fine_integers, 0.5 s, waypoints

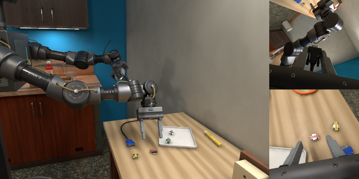R 681 -464 61, -10 -57 -81, -99 16 0, 62. L 619 -149 263, -17 -97 -17, 66 -24 72, 33. Camera 407 -1095 440, 29 92 -25, 96 -30 0
68118,-46388,6111,16949,-19904,5383,6174,61912,-14934,26253,17109,5135,-6789,3279

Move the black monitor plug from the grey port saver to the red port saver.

67687,-49415,1563,17263,-19573,5715,4574,61895,-14949,26266,17108,5128,-6785,0
